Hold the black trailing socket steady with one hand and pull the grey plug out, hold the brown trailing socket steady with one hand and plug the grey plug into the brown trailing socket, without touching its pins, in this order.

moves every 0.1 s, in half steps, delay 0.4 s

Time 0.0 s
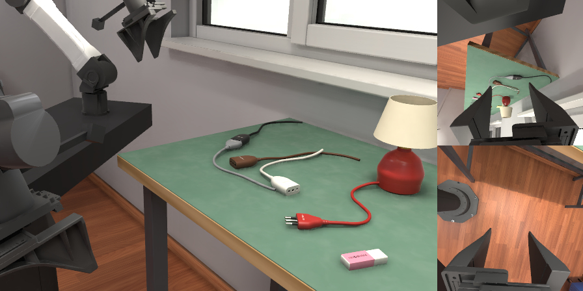C520 R459577361540592498560473425075 L460539512550584478541500591075

hold
R503492506499494499500 L504502501501502501500
R506478517494482497500 L511504500503508503500
R515460531489468495500 L520508499503514506500
R525446549484452493500 L527510501503520506500
R533440573480438489500 L535512500504526507500
R536438595474424487500 L542514499504534507500
R541446616468412484500 L551516499503538508500
R546454632466406481500 L555520500502540510500
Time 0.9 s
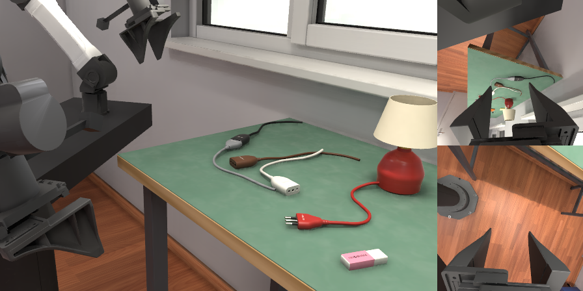C520 R461572366541591500570468436075 L462541512546586476546500589075

R549468640466404481500 L555522500497540509500
R550476644464404480500 L552522500496540507500
R553484644464404477500 L551524499494540506500
R552488646465404473500 L549526497493540504500
R550498642465406473500 L547528497489538503500
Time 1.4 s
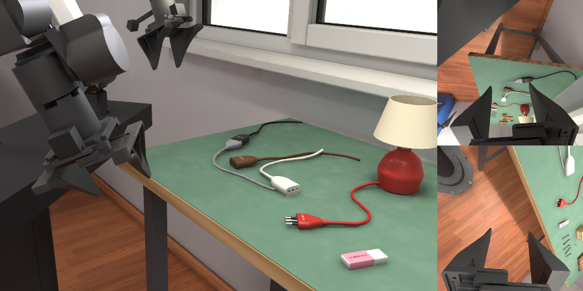C520 R472560391550586510586450499075 L473545513531589468569502572075

R549504643467408471500 L547528497487536502500
R552510643467410468500 L547530497486534500500
R553516642468410467500 L548532496484534499500
R550522642469412465500 L545534496482532499500
R546526640471414464481 L542538496479530496481
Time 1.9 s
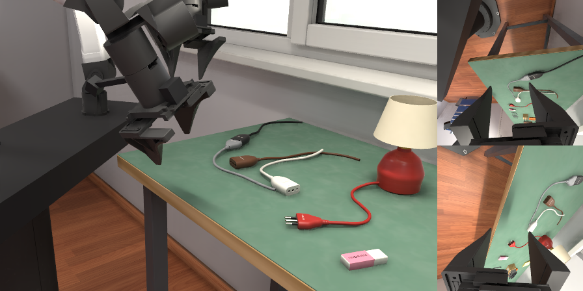C520 R485557425554580527546445569075 L484552512515588455589508546075

R545532636472418463500 L540542496479528493500
R543540629474420461500 L535544495477528492500
R535548614476428464500 L531544494479524491500
R526552594478438471500 L527544492478520488500
R517552572482448478500 L518538492480516489500
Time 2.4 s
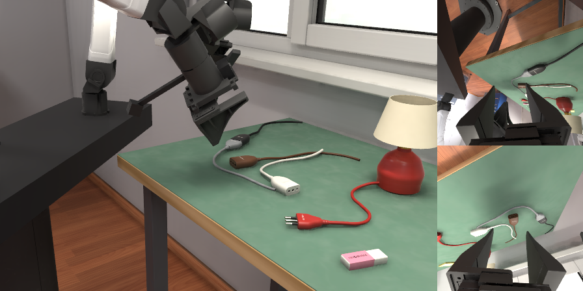C520 R499560458552572547472463588057 L495560511503580441598510519056

R516550559485456481500 L513536493481512491500
R510548542488466486500 L506530494487510493500
R505542530490476490500 L501524496491508495500
R500532517493484496500 L500516497493504496500
R494520506494492500500
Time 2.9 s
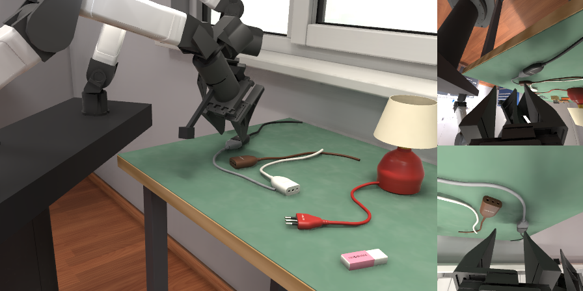C520 R508567483545564562424491564056 L501570510498569428600504500056

hold
L500504500
hold
R493492510503500500500
R491484519507500498500
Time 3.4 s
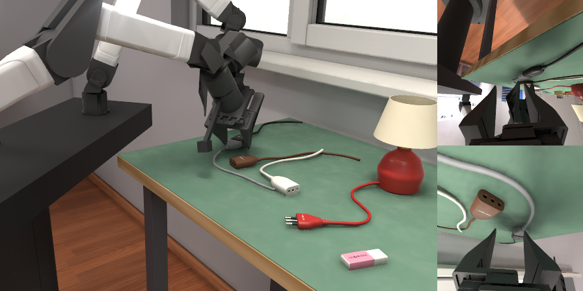C520 R510574487540565565415500553056 L502574509497565424600500496056

R487480526513502498500
R481480529516504498500
R481480532517504497500
R484480532517502497500
R488482524514502497500
hold
R496488507
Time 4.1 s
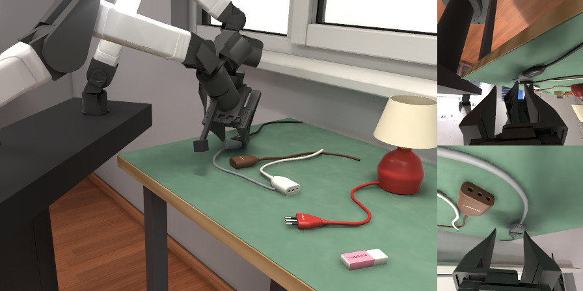C520 R508573491542561568416497554056 L502574509497565424600500496056

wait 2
R502490507
R503494511
R505500515
R506512514
R506526511
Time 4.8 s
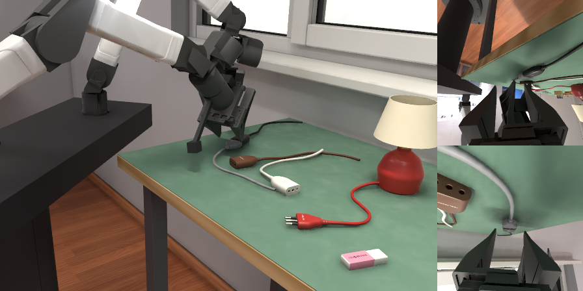C520 R506572495543555571417494555056 L502574509497565424600500496056

R504534510
R503532508
R503526506499500501488
R502514504
R500506506500500500460
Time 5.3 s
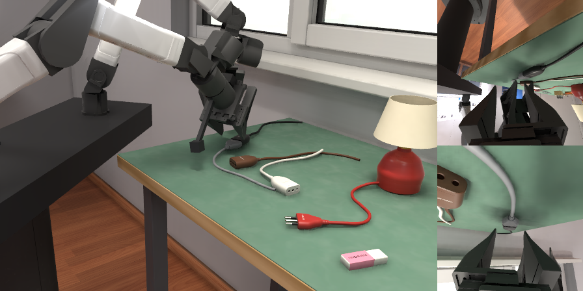C520 R507572498544553572417494555056 L502574509497565424600500496056

R502502504500500500460
R499502504500500500490
R497502506501500499490
R500504503500500500490
hold
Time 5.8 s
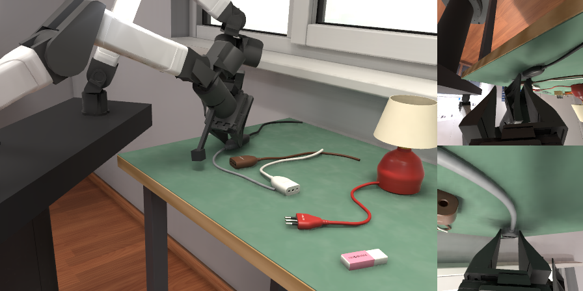C520 R508577498544554572417494555034 L502574509497565424600500496056

hold
R496496499501498499500
R491488492501492499500
R477486486500484497500 L498504493499502499500
R468486475498476496500 L500506483499506499500
R467488466498472496500 L499508469498510496500
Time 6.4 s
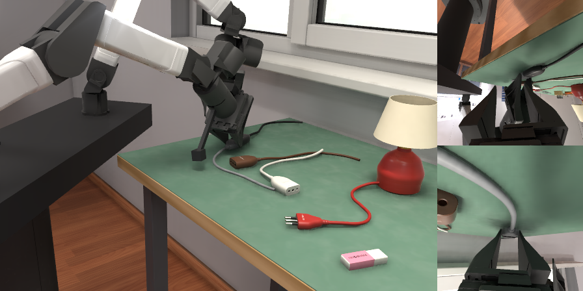C520 R508577498544554572417494555034 L502574509497565424600500496056

R468488461498472496500 L497508453497514494500
R469492463497472494500 L497512445497516492500
R469494465498472493500 L497512445497516492500
R472496471500474494500 L496510449498516493500
R478498477500480494500 L498504459498512496500
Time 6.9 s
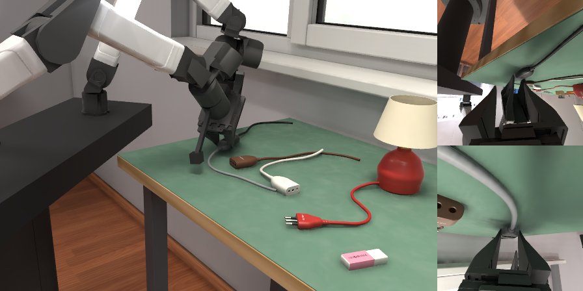C520 R503577494534555576410496544034 L502574507495565424600499493056

R487496485500486497500 L499502472498508496500
L498502484499504499500
hold
hold
hold
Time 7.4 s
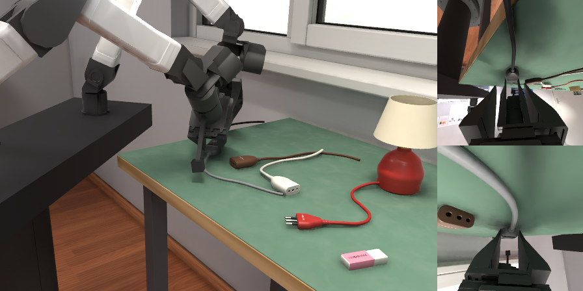C520 R496578486520556581403499524034 L501577495490565424598493480056

L498502496
L496508490
L492512482
R501490499 L489518476
L489522473500500503500
R504488498501500499500 L491526475
L494528478499500501500
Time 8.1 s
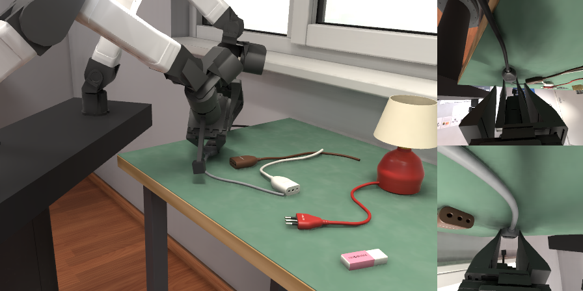C520 R495578486518556581402500522034 L501577493489565424597491479056

L494530483
L494528489500500503488
R503488500
L496508496
hold
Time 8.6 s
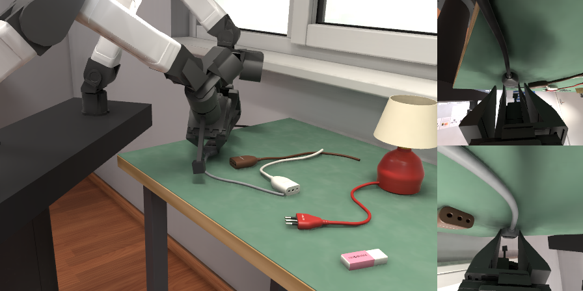C520 R495578486518556581402500522034 L500582487489564424597492479056

L496504499499500501460
L497504500499500501460
L494504497500502503490
L494504497500502503490
L497502500499500501490
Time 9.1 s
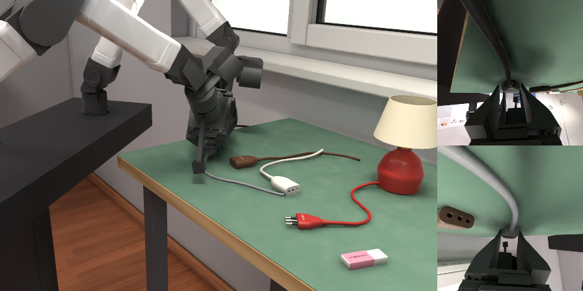C520 R495578486518556581402499522034 L499585486488564424597492479044

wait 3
R506494494500502500500 L494506503501500501500
R505520466489508509500 L499518530516498501500
R505550428475518518500 L503532558528494502500
R514578375460540528500 L506540583538484506500
R517598331447554535500 L511544602547476509500
R485600345451530537500 L515546603551492496500
R457598365457506536500 L520548601553508484500
R488600350453528535500 L515548606549492494500
R521598330446556537500 L517544607547472509500
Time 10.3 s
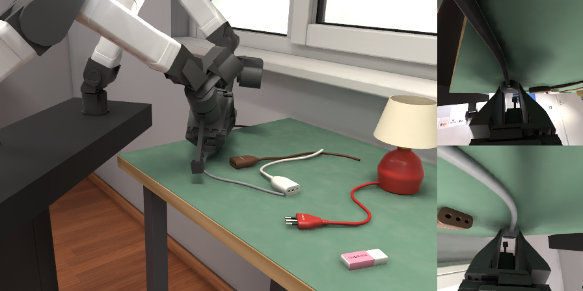C520 R495579484518558580403497524034 L500586487490565425598493481034

R493598347450536538500 L520548607549486497500
R461596369456506535500 L521550606553506482500
R489598352451528534500 L517550607552494494500
R517598334446558537500 L513548609548474510500
R489598355450536538500 L518550608551486499500
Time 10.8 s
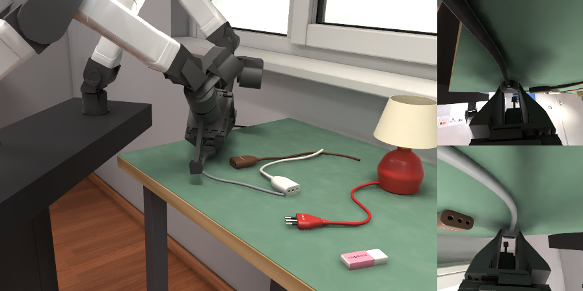C520 R494579483517558580403496524034 L500586487489565425598494481034

R457598377457506534500 L520552607555506483500
R484592363456526532500 L511550604551494496500
R513586353456552532500 L507546600546474513500
R491576379463528528500 L511548596547488500500
R464566416475494520500 L511550585548510485500
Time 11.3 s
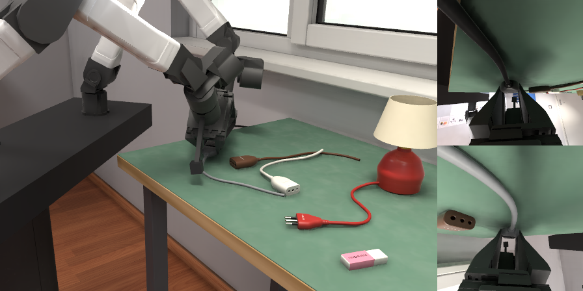C520 R494579483517558580403498522034 L500586487489565425597492479034

R483554434479504516500 L493548562537504499500
R517544436479532513500 L477548550526484522500
R498530465486518509500 L477548542526490516500
R459516508501482501500 L481550532526512502500
R461502518507476498500 L477550527523514502500
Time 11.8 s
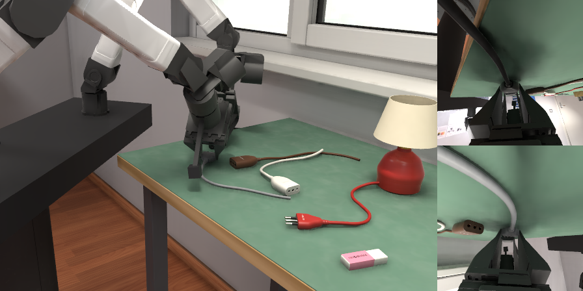C520 R495579476517560578403497523034 L503585491493570429597488479034

R482490513508488497500 L474548525521506509500
R495488509504498498500 L472548523522500512500
hold
hold
hold
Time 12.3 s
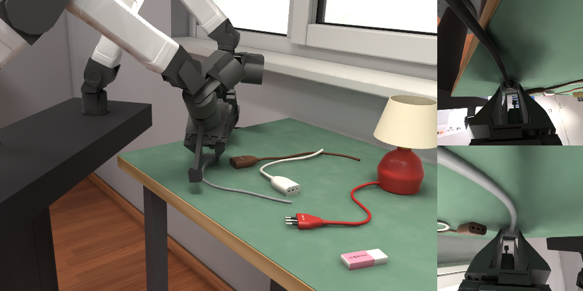C520 R494579475518558580403499523034 L502586491492569428597490480034

hold
R493476499503498497500 L485528513511502505500
R490464493 L494508506504500501522
R487464496 L497506503504500501500
R493472499
R497480497 L499504507
R496482496 L499498507
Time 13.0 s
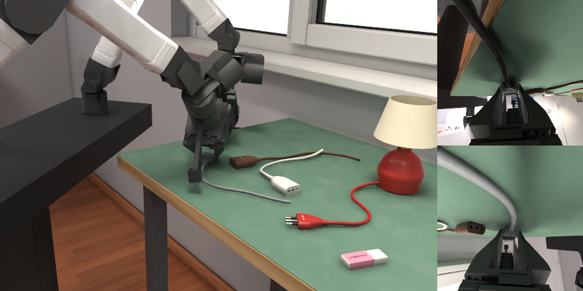C520 R494577475518557580403499523034 L502585491493569428598491481034

R497478494 L499484504
R500472492 L503466503503502500500
R499456480503508500500 L507442493501508499500
R500442465503520500500 L512428478500514497500
R503442436503532500500 L527430446497522497500
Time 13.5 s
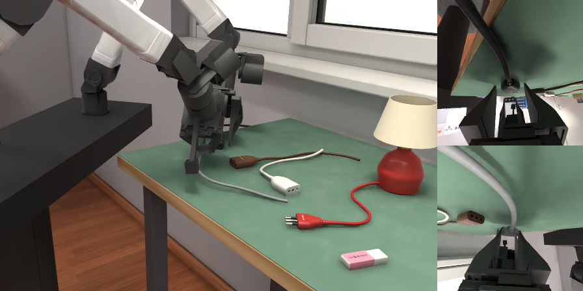C520 R493574474518557580402499522034 L501585491492569428598492481056

R508458414503540500500 L542442415494528500508
R514488398503544500500 L554468397493530502500
R523516400504542498500 L552494395494528503500
R526536426506536500500 L542520410494524503500
R529538461504530498500 L527530434496518504500
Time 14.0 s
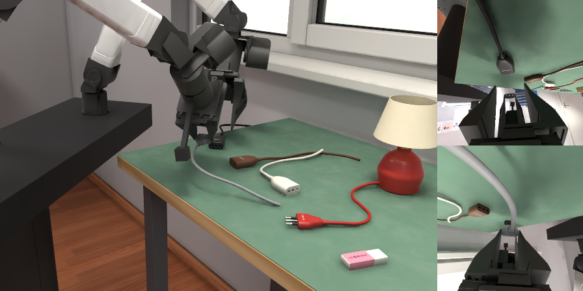C520 R493565467526557578406498533034 L504573486486568428596492473056

R521518487504518496500 L513526463499512504500
R515504493
hold
hold
L497502497
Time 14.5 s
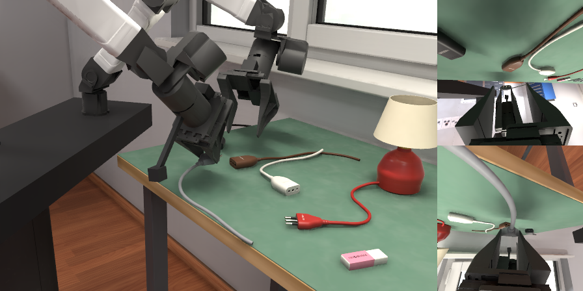C520 R496570448547556568420496560034 L515572465471565429589490455064

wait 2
L496512496
L496520493
L493532493
L493542493
L493548493499500504500
R501506499 L494548494
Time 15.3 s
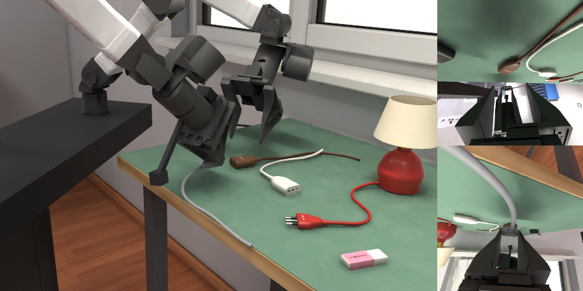C520 R498570447551554567422497563034 L516573463469565430588491453064

R501508499 L494540494
R503510500 L493532496500500503476
R503512503499502501500 L496520496
R504516501 L496512499500500503460
R507514501499502501500 L494512500501500501460
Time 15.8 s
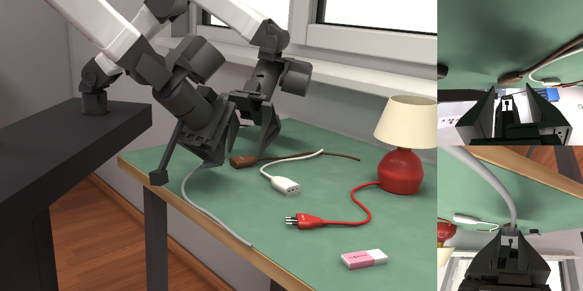C520 R498570447551554567422497563034 L515582462469564430588491453064

R507512504 L494516500503500503490
R507512510500500500500 L494516503503500503490
R509512511 L494516500503500503490
R509510514499500499500 L493516499
R510508515 L494514503
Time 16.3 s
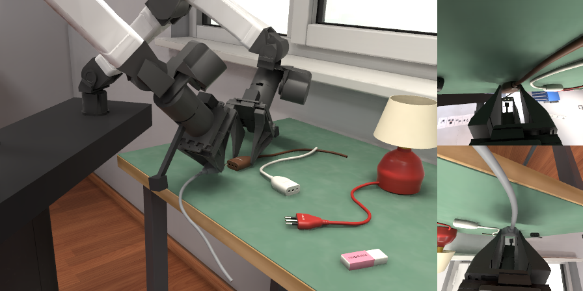C520 R498574447550556565423496563034 L515585462469564430588491453037

R512506517500500500500 L496504502501494501500
R512504514499500501500 L496496496499490501500
R510502510 L494498497499486501500
R509500508 L494500497499486501500
L494502500500490500500
